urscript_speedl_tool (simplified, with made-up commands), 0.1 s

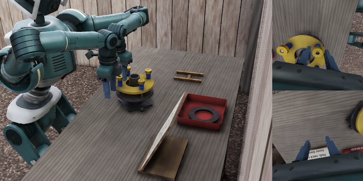R -115 686 1153, 0 100 0, 33 0 94, 46. L -92 741 1367, 0 100 0, -87 0 50, 41. Base. Camera 898, -1 51 86, 100 3 0

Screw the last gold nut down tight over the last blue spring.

right: speedl(in_tool([0.000, 0.000, 0.000, 0.00, 0.00, 0.00]), a=5)
right: rq_move(148)
left: speedl(in_tool([0.001, 0.000, -0.003, 0.00, -0.01, -2.14]), a=5)
left: rq_move(160)
set_base([0.000, 0.000, 0.00])
